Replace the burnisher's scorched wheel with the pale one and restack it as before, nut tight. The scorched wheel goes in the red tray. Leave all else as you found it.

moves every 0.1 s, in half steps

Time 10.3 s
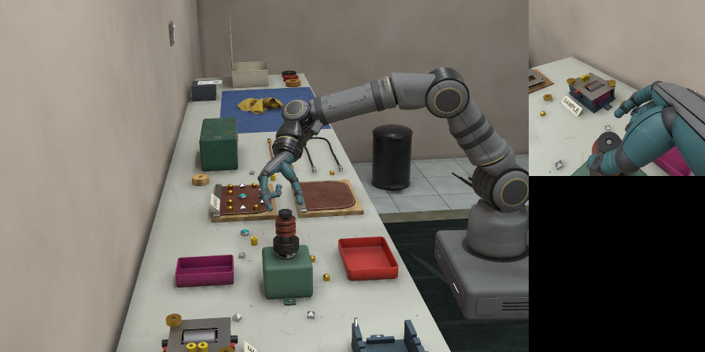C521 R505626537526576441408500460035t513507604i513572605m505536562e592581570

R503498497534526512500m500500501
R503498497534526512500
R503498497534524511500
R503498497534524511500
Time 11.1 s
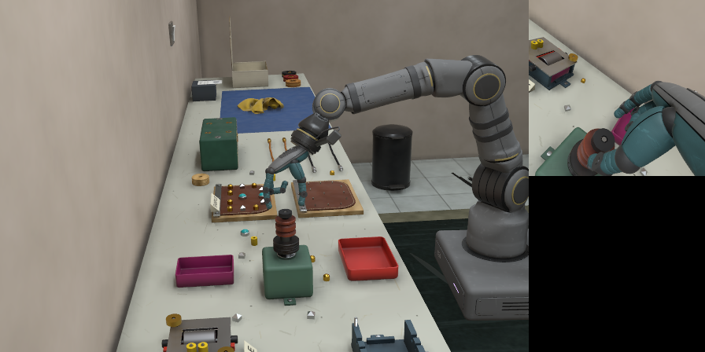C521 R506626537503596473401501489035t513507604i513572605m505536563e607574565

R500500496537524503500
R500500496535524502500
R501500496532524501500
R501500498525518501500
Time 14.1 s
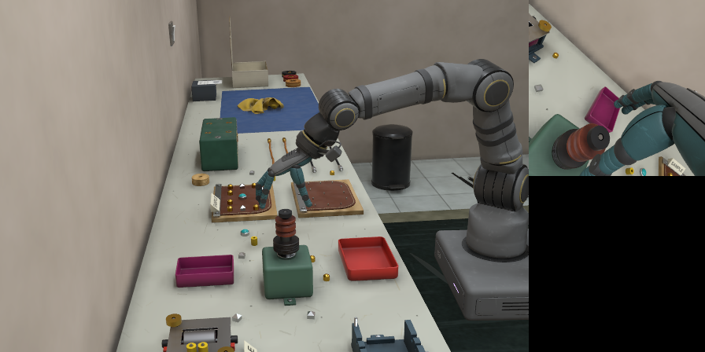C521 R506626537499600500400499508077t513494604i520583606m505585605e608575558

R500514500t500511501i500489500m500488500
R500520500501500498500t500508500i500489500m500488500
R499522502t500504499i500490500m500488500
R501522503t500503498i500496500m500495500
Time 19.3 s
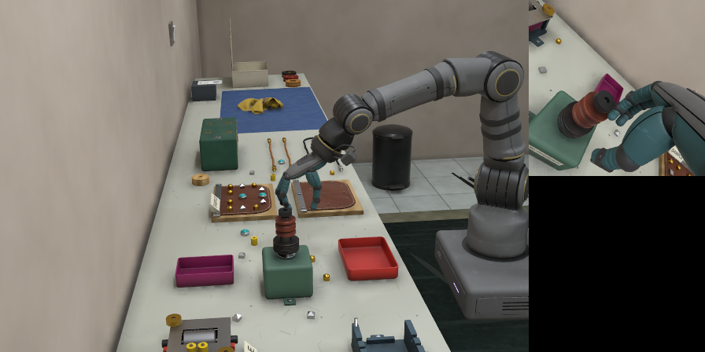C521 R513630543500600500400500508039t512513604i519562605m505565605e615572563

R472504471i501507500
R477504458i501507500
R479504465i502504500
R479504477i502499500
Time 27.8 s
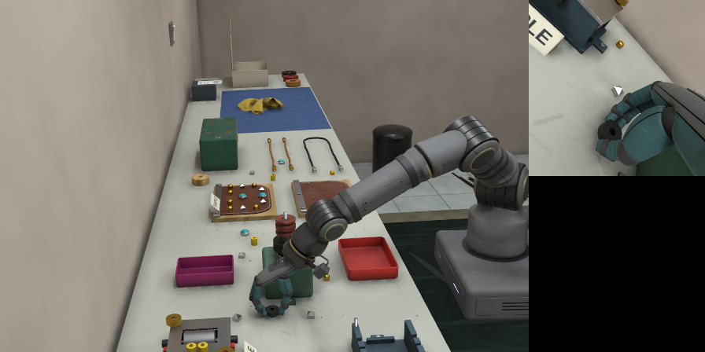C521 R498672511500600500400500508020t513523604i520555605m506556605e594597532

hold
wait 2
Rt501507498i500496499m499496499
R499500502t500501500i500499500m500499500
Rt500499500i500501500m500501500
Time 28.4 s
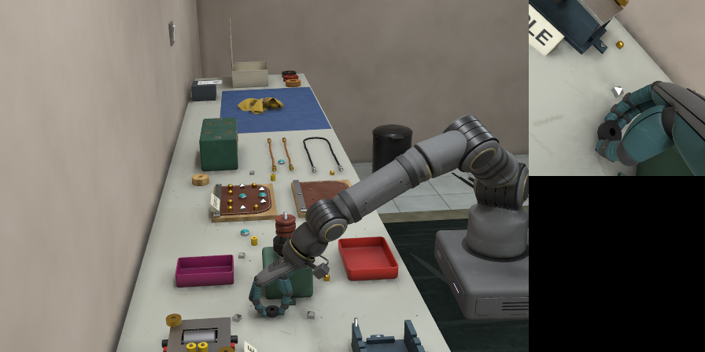C521 R498671511500600500400500508021t513522604i520555605m505556605e594597532

R499496502t500499500i500502500m500502500
R500482500t500499500i500503500m500503500
R501462503t500498500i500503500m500503500
R505432515t500492500i500509500m500508500
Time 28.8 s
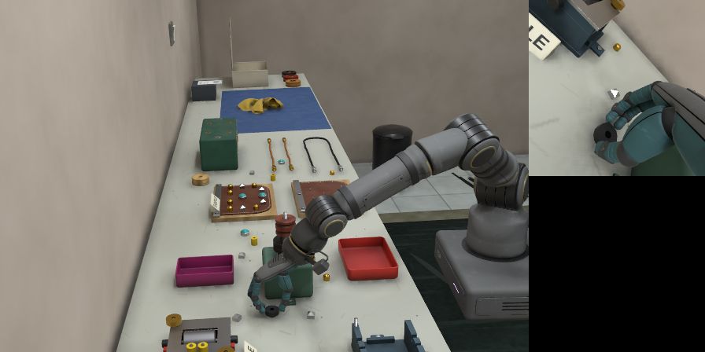C521 R498668511500600500400500508026t513521604i520559605m506560605e595596533

R509410527t500486500i500513500m500513500
R513392541t500485500i500514500m500513500
R514386550m500509500
R516384555
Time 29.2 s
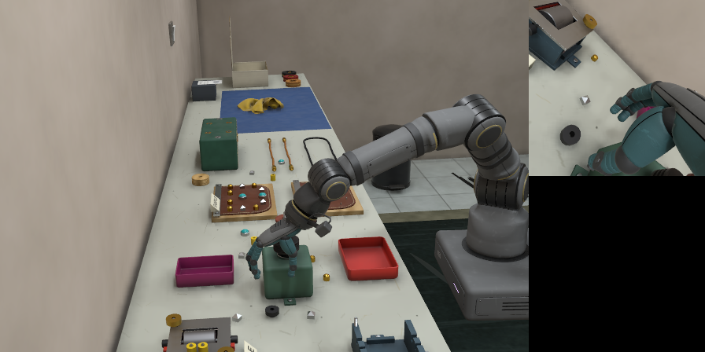C521 R500650517500600500400500508055t513506604i520573605m506574605e599587539

R517384557
R519386558
R518390562
R521408570
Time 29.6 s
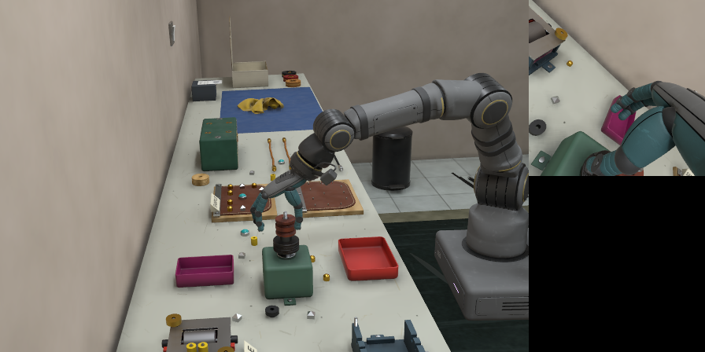C521 R503630527500600500400500508059t513504604i520575605m506575605e605579548

R522438574
R518502556
R509558529
R503580510
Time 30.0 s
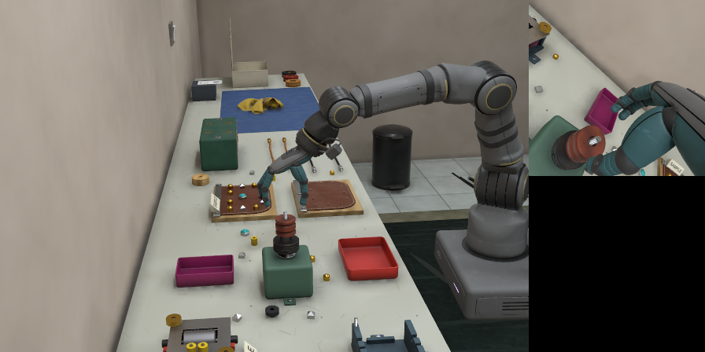C521 R506626537500600500400500508059t513504604i520575605m506575605e609575555

R501568503
R501542503
R500520500
Re501502492
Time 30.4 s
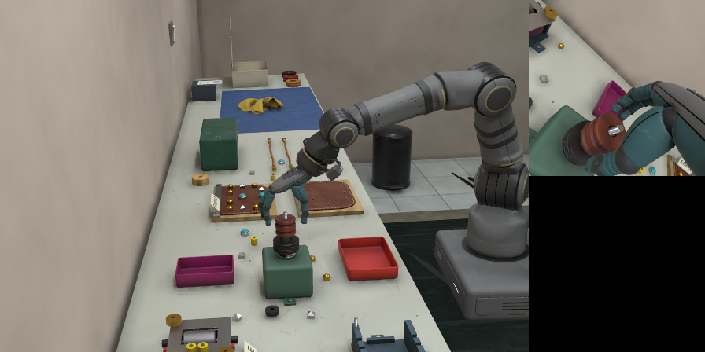C521 R506635537500600500400500508059t513504604i520575605m506575605e608576554

hold
hold
hold
Rt500504500i500497500m500497500
Rt500507500i500495500m500495500
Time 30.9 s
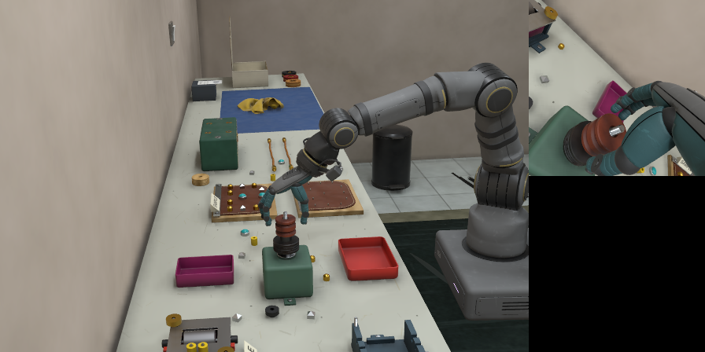C521 R506635537500600500400500508057t513504604i520574605m506574605e608576553

Rm500495500
Rt500505500i500495500m500495500
Rt500505500i500495500m500495500
Ri500495500m500495500
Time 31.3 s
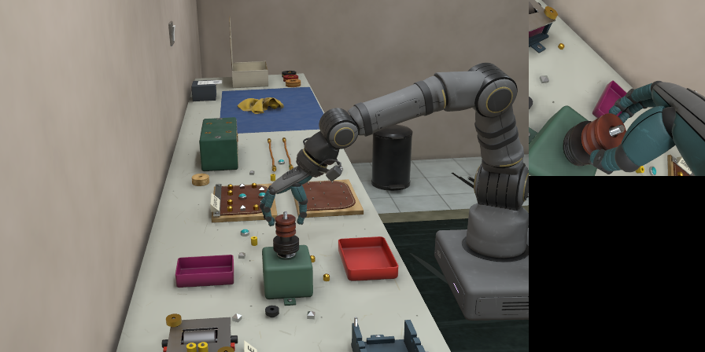C521 R506635537500600500400500508044t513512604i520568605m506568605e608576553

Rt500504500i500495500m500495500
Rt500504500i500495500m500495500
Rt499500500i500495500m500498500
Rt500502500i499499500
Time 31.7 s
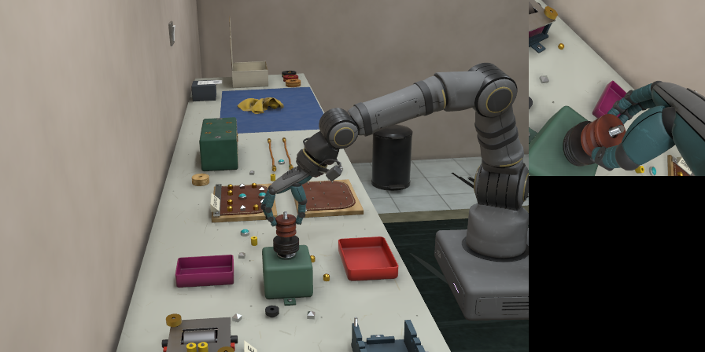C521 R506635537500600500400500508037t513514604i521563606m506564606e608576553

Rt501509499i499496499m500496499
Rt501516498i499493499m500493498
R499500502t501516497m500492498
R499484502t501517496i499491498m499490497
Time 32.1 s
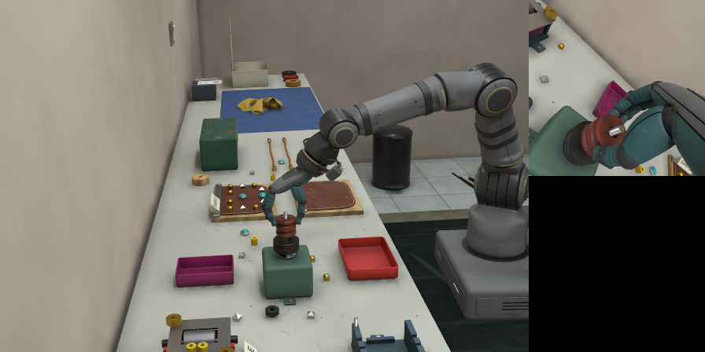C521 R506635537500600500400500508035t513516605i520563606m506564605e608576553

R499462502i499490498
R500430500
R500408506m500491498
R497408526
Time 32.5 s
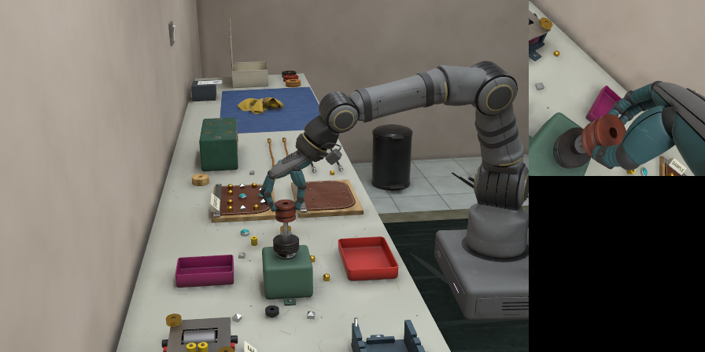C521 R506624537500600500400500508034t513516604i520562605m505563605e609575555

R494430551
R492488574
R490544584498500499500
R490586584
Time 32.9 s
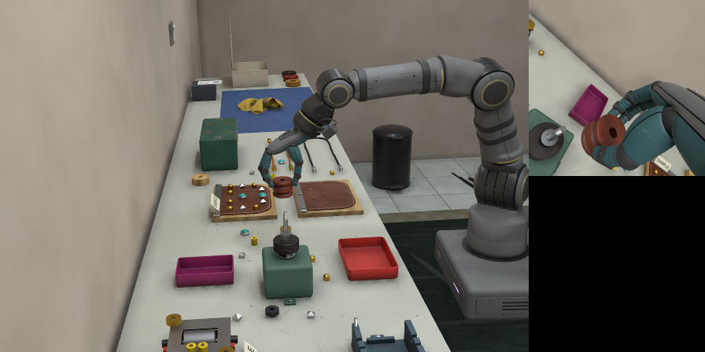C521 R505619548500600500400500508034t513516604i520562605m505563605e609574559

R490602579
R493610572
R493614566
R494618556
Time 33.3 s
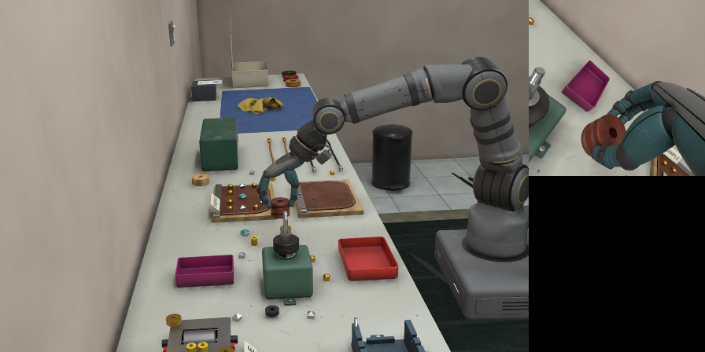C521 R503637561500600499400500508034t513516604i520562605m505563605e606574561

R495622547
R496622535
R498616523
R498594510
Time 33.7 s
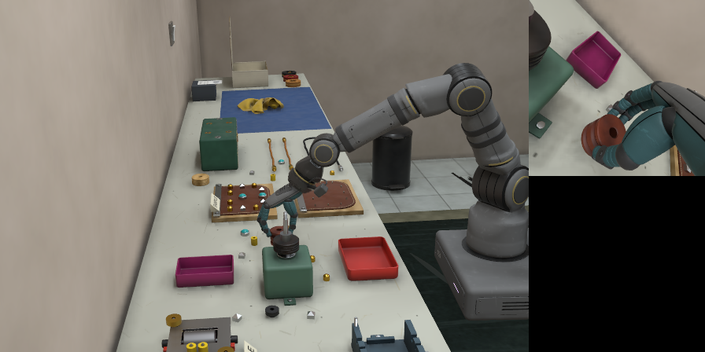C521 R502659568500600500400500508034t513516604i520562605m505563605e599578561

R500568504
R501538503
hold
R500506500
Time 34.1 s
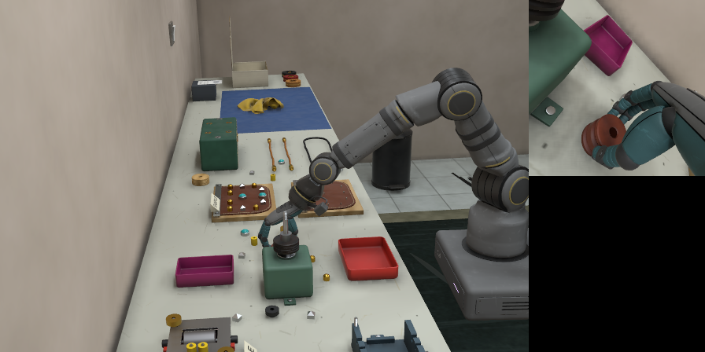C521 R503667568500600500400500508034t513515604i520562605m505563605e595579562

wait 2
R500502500t500509499i499496499m500495499
Rt501500500i500500501m500499500
Rt500499500i500501500m500501500
R500498500t500499500i500502500m500502500
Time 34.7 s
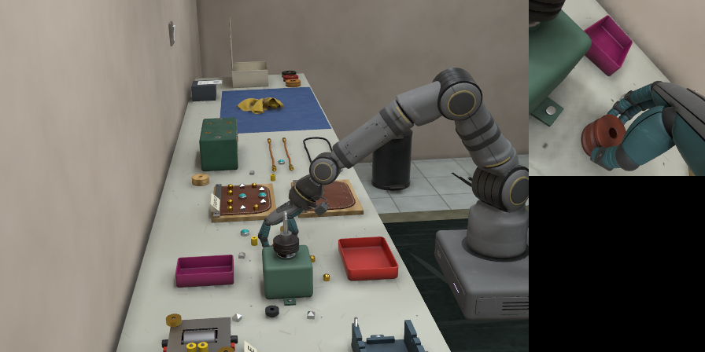C521 R503667568500600500400500508038t513513604i520563606m505564605e595579562

R500484500t500499500m500503500
R499466497t500498500i500503500m500503500
R501438485t500492500i500508500m500507500
R503418469t500493500i500508500e539486480
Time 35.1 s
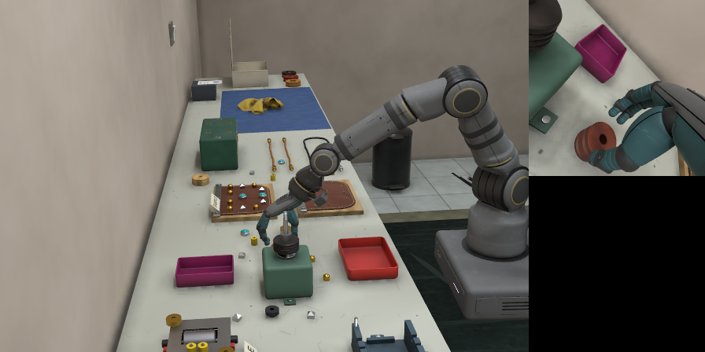C521 R503660567500600500400500508048t513509605i520569606m505570606e598578561

R506406449
R507402434
R508404426
R509406422
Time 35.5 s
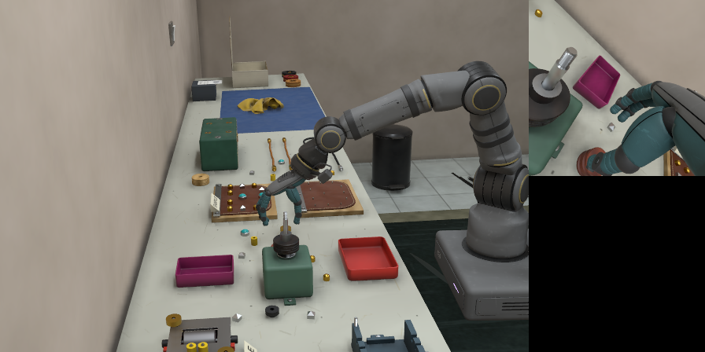C521 R504642555500600500400500508054t513506605i520573606m505572605e605576557

R509408418
R509416418
R509446424
R508486433
